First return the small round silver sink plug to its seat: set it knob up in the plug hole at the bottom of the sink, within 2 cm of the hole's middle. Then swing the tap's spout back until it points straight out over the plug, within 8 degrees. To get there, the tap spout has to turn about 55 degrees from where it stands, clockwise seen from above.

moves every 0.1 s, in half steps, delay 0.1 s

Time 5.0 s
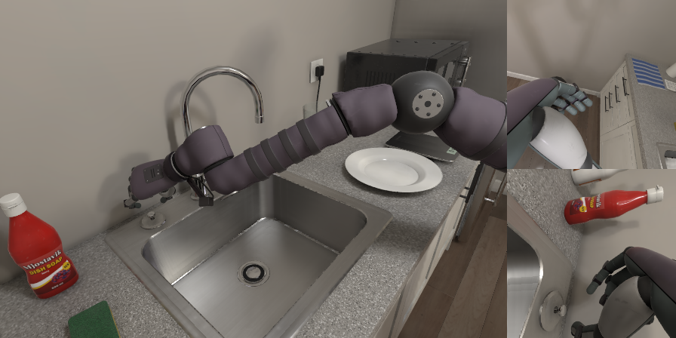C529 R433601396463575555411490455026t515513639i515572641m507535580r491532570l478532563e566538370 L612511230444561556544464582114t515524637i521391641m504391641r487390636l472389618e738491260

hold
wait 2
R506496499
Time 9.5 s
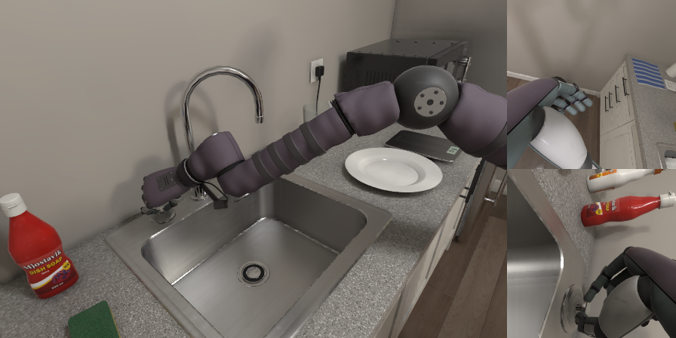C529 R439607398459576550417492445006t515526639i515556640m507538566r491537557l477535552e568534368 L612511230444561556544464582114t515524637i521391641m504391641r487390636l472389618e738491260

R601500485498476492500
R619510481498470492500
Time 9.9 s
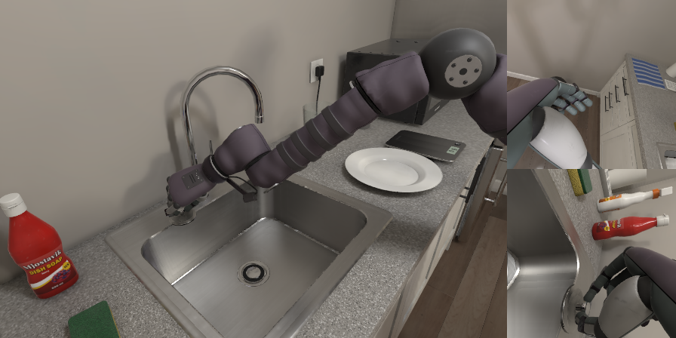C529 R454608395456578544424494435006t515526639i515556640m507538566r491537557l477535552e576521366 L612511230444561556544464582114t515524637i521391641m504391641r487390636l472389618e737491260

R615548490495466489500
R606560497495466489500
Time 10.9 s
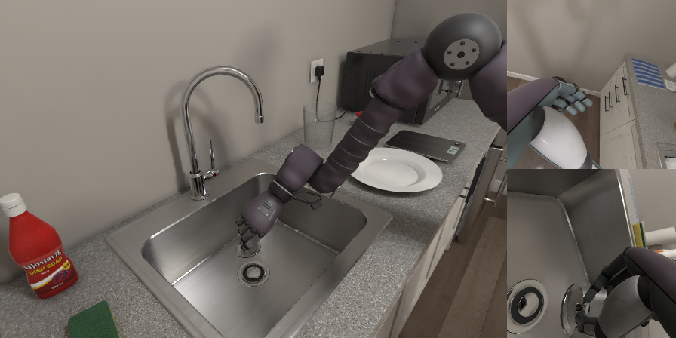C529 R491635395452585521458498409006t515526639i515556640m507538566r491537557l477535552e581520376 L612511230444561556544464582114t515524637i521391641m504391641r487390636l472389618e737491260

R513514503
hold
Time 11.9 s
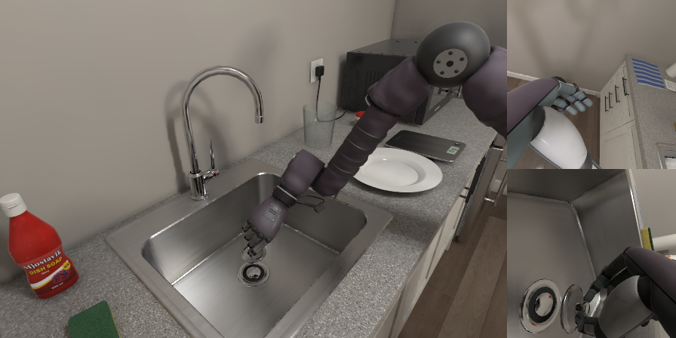C529 R493640396452586518462498408006t515526639i515556640m507538566r491537557l477535552e579522378 L612511230444561556544464582114t515524637i521391641m504391641r487390636l472389618e737491260

hold
R502510500
R502524500
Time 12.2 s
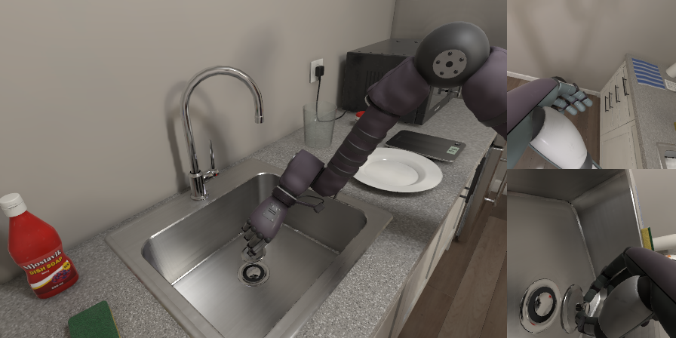C529 R493640396452586518462498408006t515526639i515556640m507538566r491537557l477535552e579522378 L612511230444561556544464582114t515524637i521391641m504391641r487390636l472389618e737491260

R502544500
R500556500
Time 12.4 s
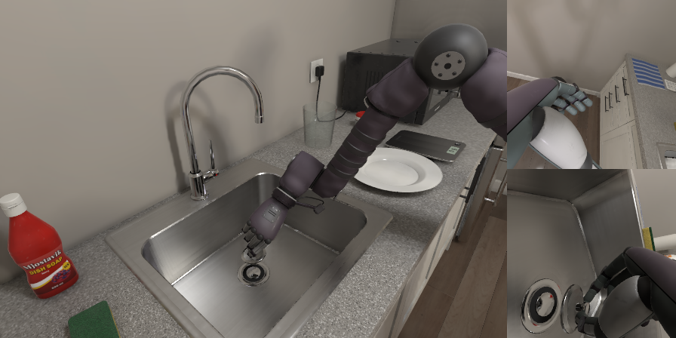C529 R493642396452586518462498408006t515526639i515556640m507538566r491537557l477535552e578523378 L612511230444561556544464582114t515524637i521391641m504391641r487390636l472389618e737491260

R500560498t501511497i502490497
R502558498
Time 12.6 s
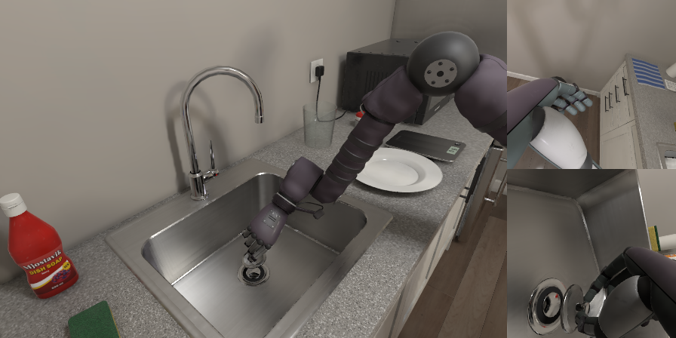C529 R493646396452586518462498408006t515526639i515556640m507538566r491537557l477535552e576527378 L612511230444561556544464582114t515524637i521391641m504391641r487390636l472389618e737491260

R504546499
R504534499
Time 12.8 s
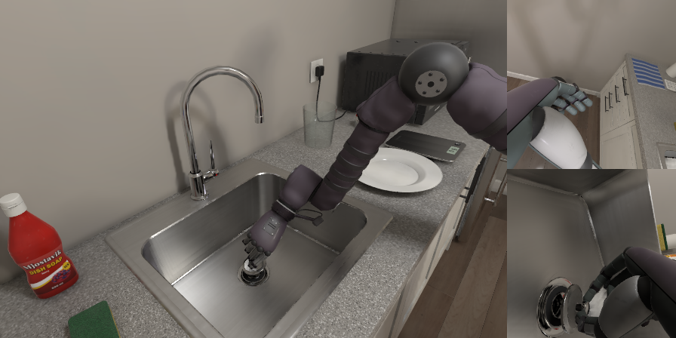C529 R493652395452586518462498408006t516526639i516556641m507538566r491537557l477535552e574530379 L612511230444561556544464582114t515524637i521391641m504391641r487390636l472389618e737491260

R502522502
R502518500
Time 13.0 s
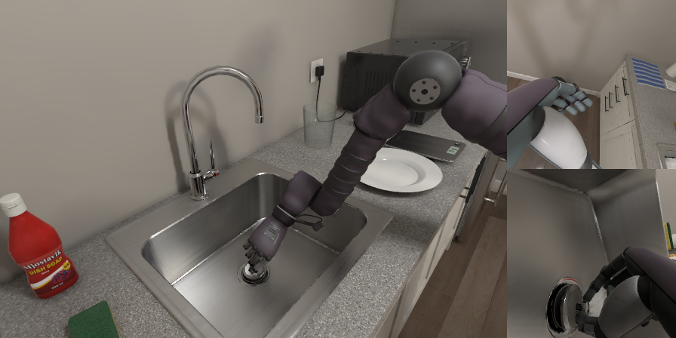C529 R493655396452586518462498408006t516526639i516556641m507538566r491537557l477535552e573533379 L612511230444561556544464582114t515524637i521391641m504391641r487390636l472389618e737491260

hold
hold
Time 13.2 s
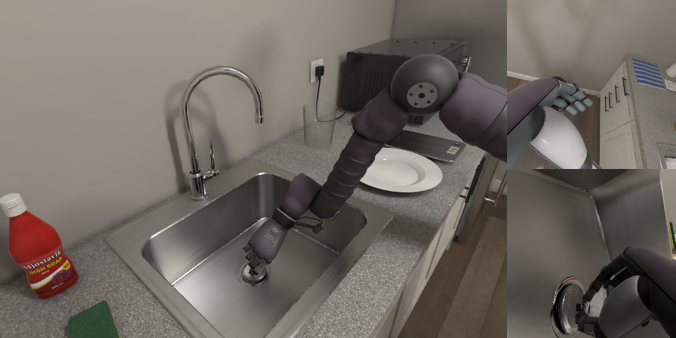C529 R493657396452586518462498408006t516526639i516556641m507538566r491537557l477535552e572534379 L612511230444561556544464582114t515524637i521391641m504391641r487390636l472389618e737491260

hold
Rt501508498i500492497
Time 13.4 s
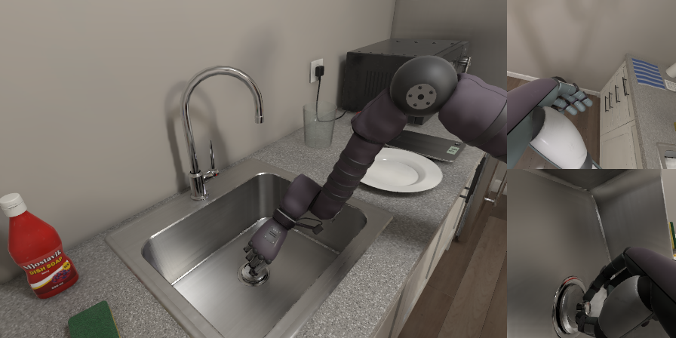C529 R493657396452586518462498408006t516526639i516556641m507538566r491537557l477535552e572534379 L612511230444561556544464582114t515524637i521391641m504391641r487390636l472389618e737491260

R502500500t500503499i500497499
Rt500499500i500501500
Rt500497500i501503500
Rt500495500i500505500
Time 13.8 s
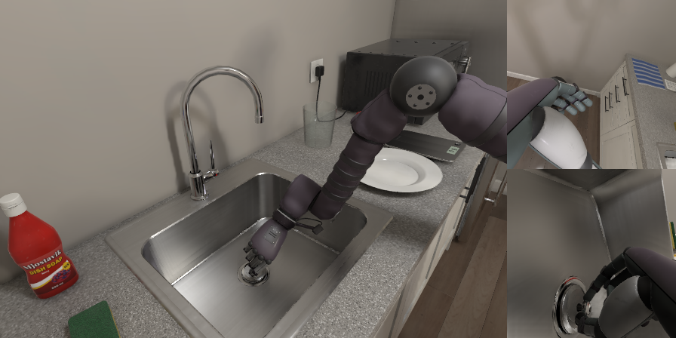C529 R493658396452586518462498408008t515524639i516557641m507538566r491537557l477535552e572534379 L612511230444561556544464582114t515524637i521391641m504391641r487390636l472389618e737491260

Rt500487500i500514500m500498506r500498505l501498505
Rt500491501i499512500m500497509r500496508l501497507
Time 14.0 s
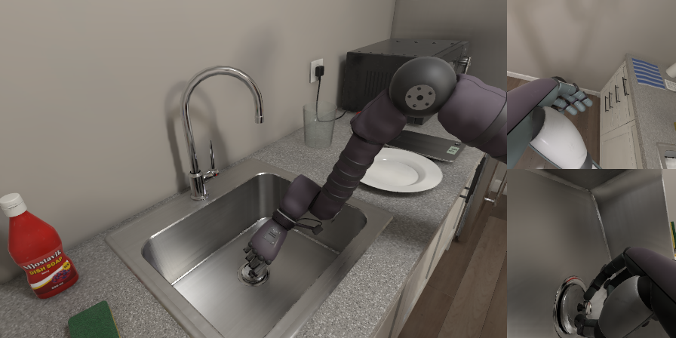C529 R493658396452586518462498408013t515521639i516561641m507538566r491537557l477535552e572535379 L612511230444561556544464582114t515524637i521391641m504391641r487390636l472389618e737491260

R502496500m500498509r500496508l501497507
R502496500m500500507r500499506l500499505
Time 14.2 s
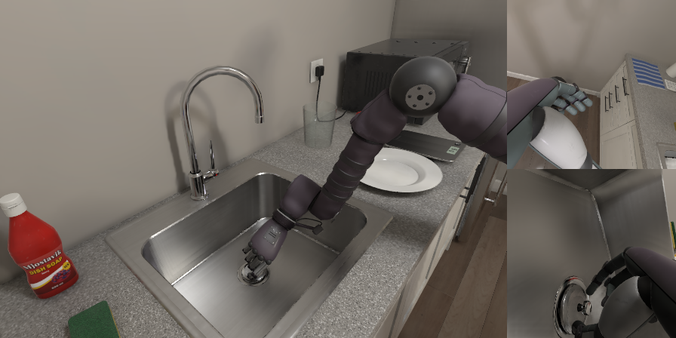C529 R493658396452586518462498408024t515513639i515571641m507535573r491533564l478532558e572535379 L612511230444561556544464582114t515524637i521391641m504391641r487390636l472389618e737491260

R502484500m500500505r500499505l500500503
R502470500l500500502
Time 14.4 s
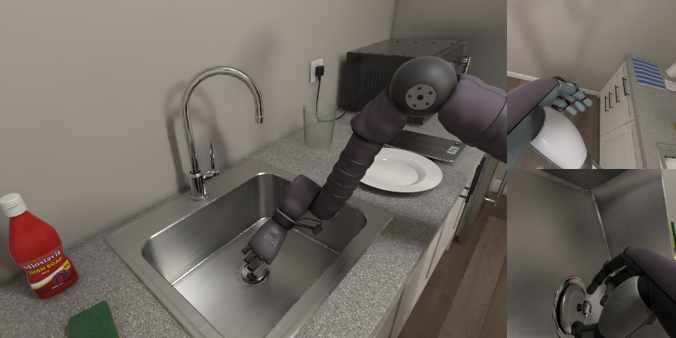C529 R493658396452586518462498408025t515513640i515571641m507535578r491533567l478532561e572534379 L612511230444561556544464582114t515524637i521391641m504391641r487390636l472389618e737491260

R507446505500500502500
R513424511
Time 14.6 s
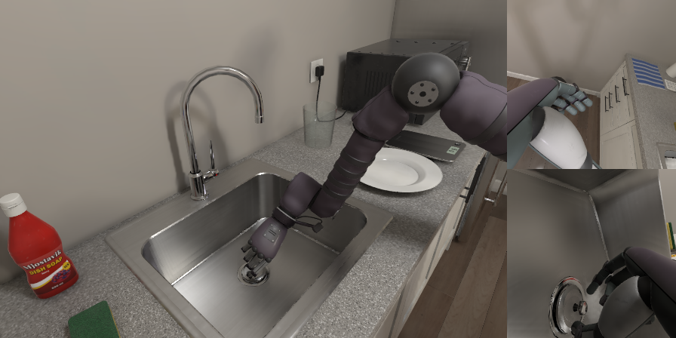C529 R493655395452586518462498408025t515513640i515571641m507535579r491532570l478532562e572533379 L612511230444561556544464582114t515524637i521391641m504391641r487390636l472389618e737491260

R521404522501500504500
R531392530503498505500
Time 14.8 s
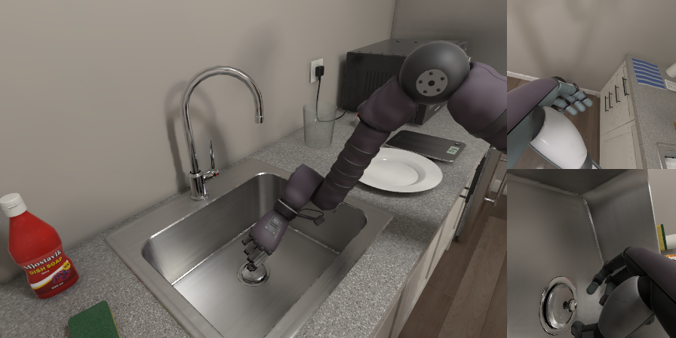C529 R494648397451585519462498408025t515513640i515571641m507535579r491532570l478532562e575529379 L612511230444561556544464582114t515524637i521391641m504391641r487390636l472389618e737491260

R537386539504498507500
R543382544504498507500
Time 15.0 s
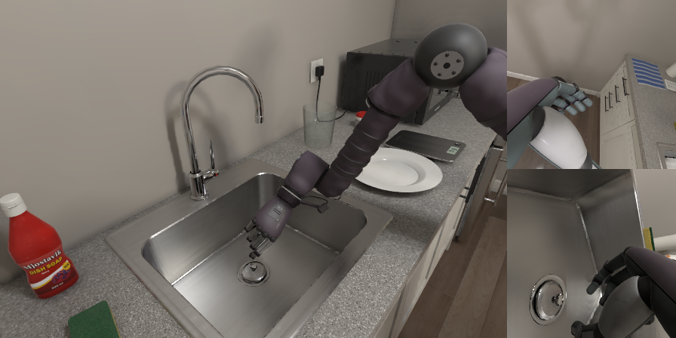C529 R496639399450584519462499407025t515513640i515571641m507535579r491532570l478532562e579523379 L612511230444561556544464582114t515524637i521391641m504391641r487390636l472389618e737491260

R541380544502498508500
R541380546502496508500
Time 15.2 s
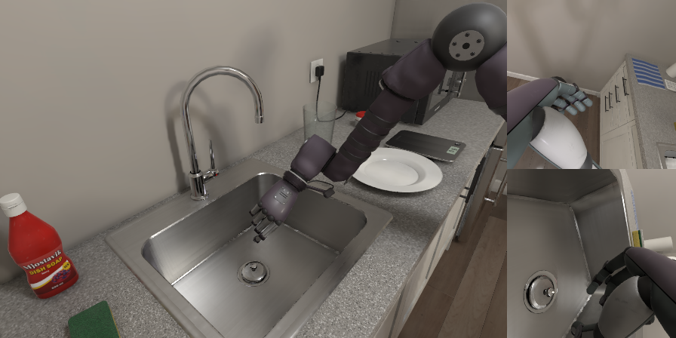C529 R500629403447583520463499407025t515513640i515571641m507535579r491532570l478532562e585516379 L612511230444561556544464582114t515524637i521391641m504391641r487390636l472389618e737491260

R537378547504496507500
R535378547504498507500
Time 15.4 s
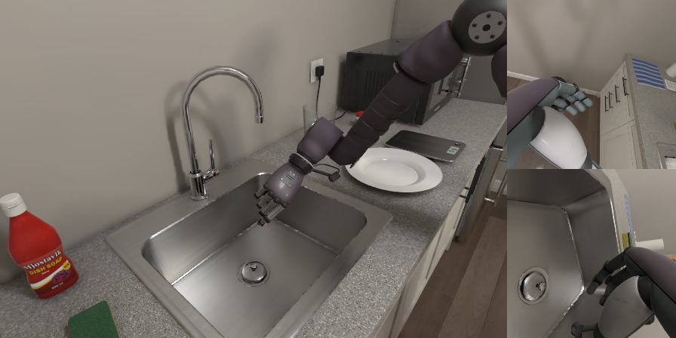C529 R503618407445581520464498407025t515513640i515571641m507535579r491532570l478532562e591511378 L612511230444561556544464582114t515524637i521391641m504391641r487390636l472389618e737491260

R531378546504498507500
R527376547502498508500
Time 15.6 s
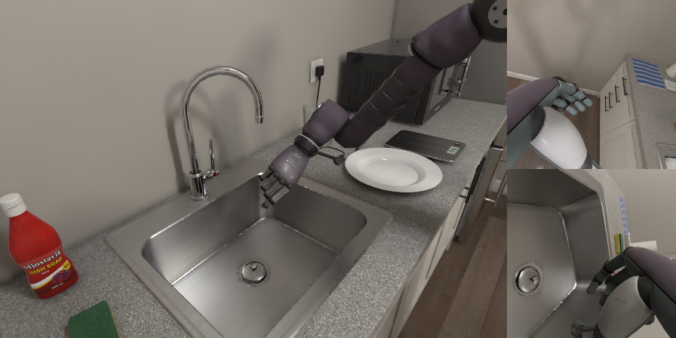C529 R506608411443580521464499407025t515513640i515571641m507535579r491532570l478532562e597506378 L612511230444561556544464582114t515524637i521391641m504391641r487390636l472389618e737491260

R523376548504496507500
R522376550504498507500
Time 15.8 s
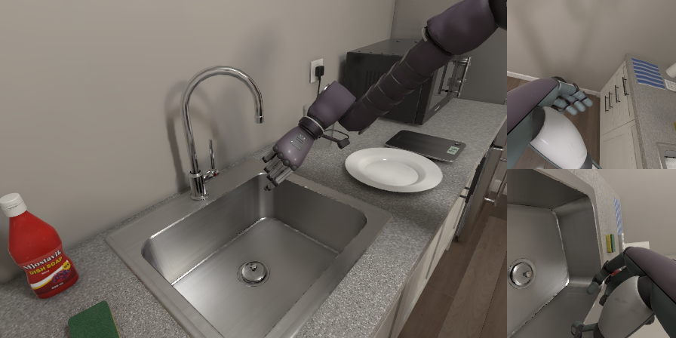C529 R508597415441578521465499406025t515513640i515571641m507535579r491532570l478532562e602502377 L612511230444561556544464582114t515524637i521391641m504391641r487390636l472389618e737491260

R517376549504498507500
R515378550504498507500
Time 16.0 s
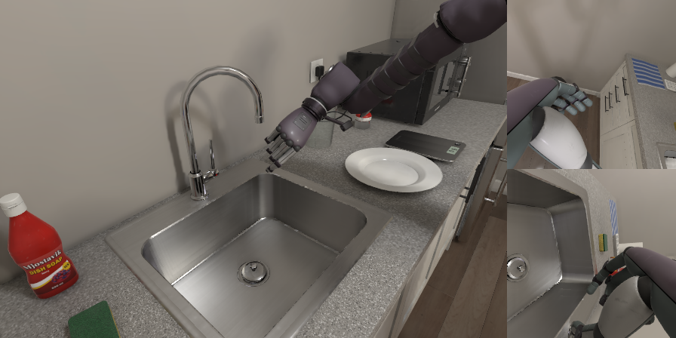C529 R509587420439577522466499406025t515513640i515571641m507535579r491532570l478532562e607500377 L612511230444561556544464582114t515524637i521391641m504391641r487390636l472389618e737491260

R513380548504496507500
R511382549504498507500
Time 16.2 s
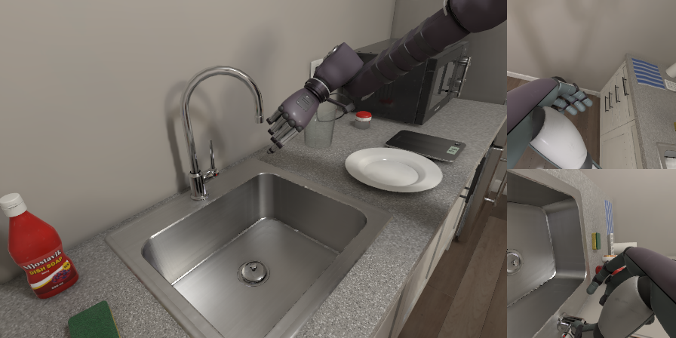C529 R510576424438575522466500406025t515513640i515571641m507535579r491532570l478532562e610498376 L612511230444561556544464582114t515524637i521391641m504391641r487390636l472389618e737491260

R506386546502498508500
R500390545501498506500
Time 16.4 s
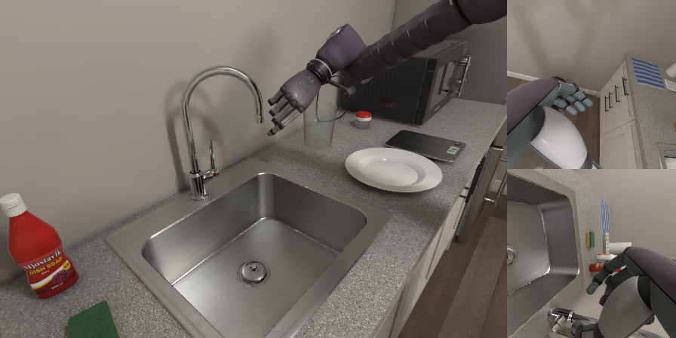C529 R511566428436573522467500406025t515513640i515571641m507535579r491532570l478532562e612497376 L612511230444561556544464582114t515524637i521391641m504391641r487390636l472389618e737491260

R489398543501498506500
R479412542503498505500
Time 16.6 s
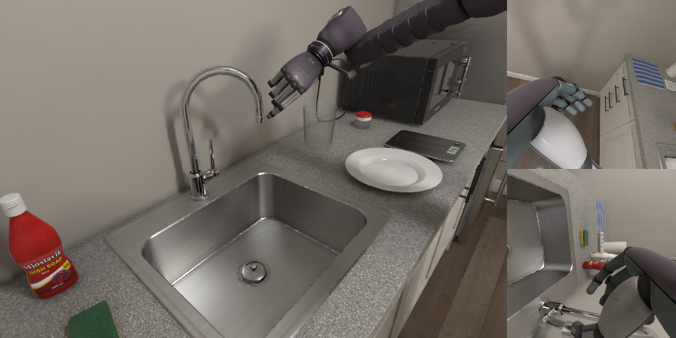C529 R511557432435572522468500405025t515513640i515571641m507535579r491532570l478532562e612497377 L613511230444561556544464582114t515524637i521391641m504391641r487390636l472389618e737491260

R465442535
R454474525
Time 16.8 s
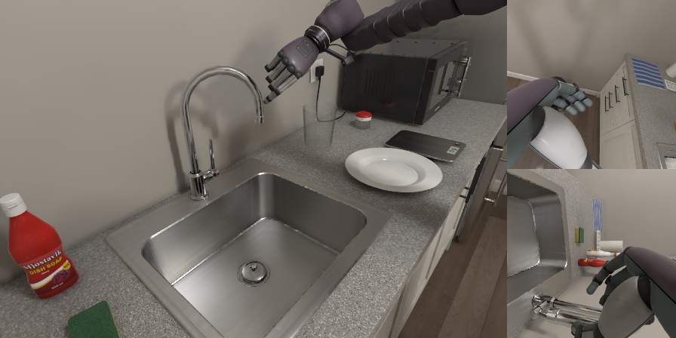C529 R509550436434571522468500405025t515513640i515571641m507535579r491532570l478532562e610499378 L613511230444561556544464582114t515524637i521391641m504391641r487390636l472389618e737491260

R456500516
R468514511
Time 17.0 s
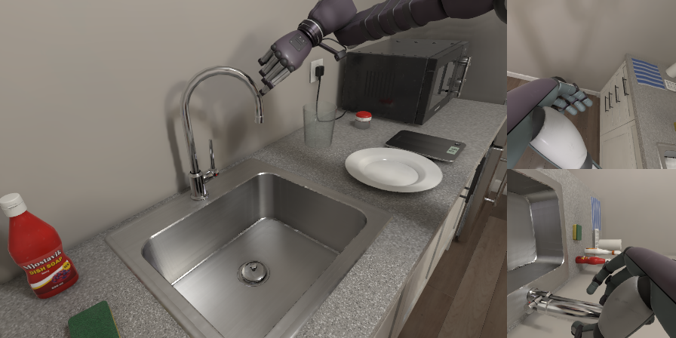C529 R504548438433571522469500405025t515513640i515571641m507535579r491532570l478532562e606501380 L613511230444561556544464582114t515524637i521391641m504391641r487390636l472389618e737491260

R483512506
hold
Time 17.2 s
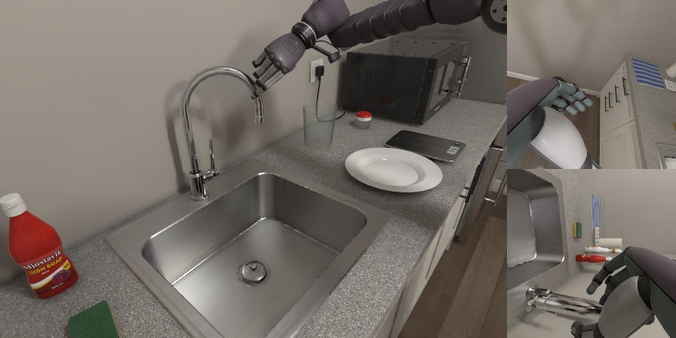C529 R501549439433571522468500405025t515513640i515571641m507535579r491532570l478532562e603504381 L612511230444561556544464582114t515524637i521391641m504391641r487390636l472389618e737491260

hold
hold
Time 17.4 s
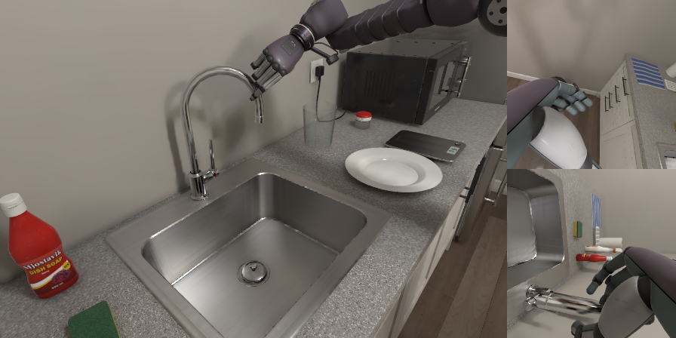C529 R501550439433571522468500405025t515513640i515571641m507535579r491532570l478532562e602504382 L612511230444561556544464582114t515524637i521391641m504391641r487390636l472389618e737491260

hold
Rt500505500i500495500
hold
Rt500505500i500495500
